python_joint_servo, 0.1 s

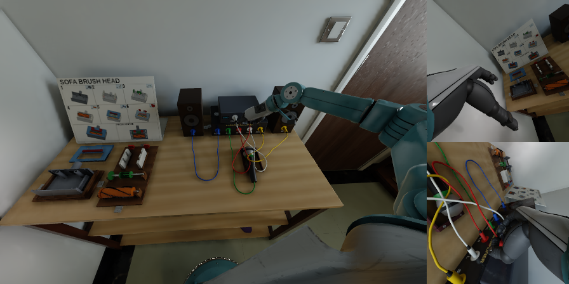R joints 74 72 -72 91 105 -44 -73, 564 -378 110, 41 -13 -90, 31 95 0, 6, tips 18 32 106, 18 62 108, 6 43 74. L joints 101 73 -38 113 88 -110 36, 418 379 418, 0 0 -100, -100 0 0, 96, tips 15 12 123, 21 -106 124, 4 -106 125. Torso joints 256. Base. Head -23 47. Camera 162 -31 530, 63 -27 -73, -39 -92 0
right.servo_j([1.291, 1.248, -1.264, 1.591, 1.837, -0.765, -1.275])
right.gripper.move(0.006)
right.move_thumb(0.018, 0.032, 0.106)
right.move_index(0.018, 0.062, 0.108)
right.move_middle(0.006, 0.043, 0.074)
left.servo_j([1.767, 1.271, -0.665, 1.979, 1.528, -1.917, 0.620])
left.gripper.move(0.096)
left.move_thumb(0.015, 0.012, 0.123)
left.move_index(0.021, -0.106, 0.124)
left.move_middle(0.004, -0.106, 0.125)
torso.move(0.256)
base.move(0.000, 0.000, 0.000)
head.move(-0.405, 0.821)

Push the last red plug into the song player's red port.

right.servo_j([1.291, 1.247, -1.263, 1.588, 1.838, -0.767, -1.276])
right.gripper.move(0.000)
right.move_thumb(0.018, 0.036, 0.106)
right.move_index(0.019, 0.057, 0.108)
right.move_middle(0.006, 0.044, 0.073)
head.move(-0.402, 0.820)
